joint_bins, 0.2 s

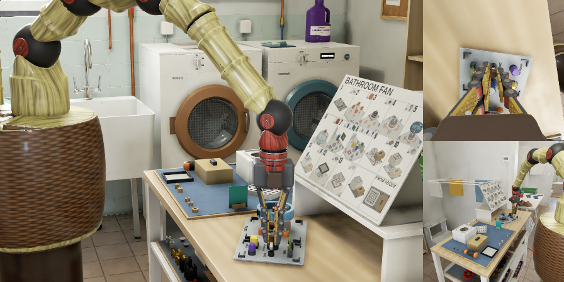R joints 68 50 27 59 0 43 61, 301 -668 62, 0 0 -100, -78 63 0, 11. Torso joints 396. Base. Camera -640 -1631 616, 60 76 -24, 78 -62 0

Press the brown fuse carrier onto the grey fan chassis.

128 129 128 127 128 128 128 1 128 128 128 128
